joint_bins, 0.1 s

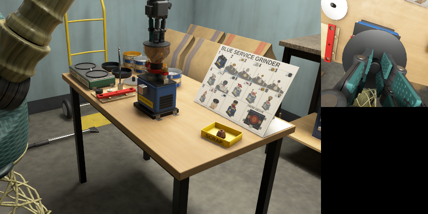R joints 147 16 32 96 -32 -65 46, 740 -94 329, 0 0 -100, -16 -99 0, 17. Torso joints 557. Base. Camera -153 -1059 611, 63 66 -41, 73 -68 2

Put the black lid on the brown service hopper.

128 128 128 128 128 128 128 97 128 128 128 128
